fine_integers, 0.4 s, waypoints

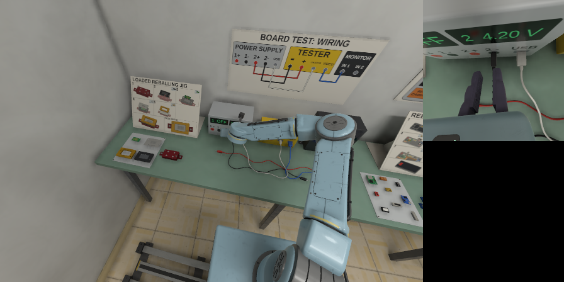R 648 199 89, 67 8 -74, 12 -99 0, 18. Base. Camera 16 200 748, 64 13 -76, 20 -98 0
64755,19933,8918,-28848,-1797,-11239,1831,0,0,0

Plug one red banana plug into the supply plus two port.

63115,20693,9316,-27299,-5873,-10633,1830,-1,-18,0
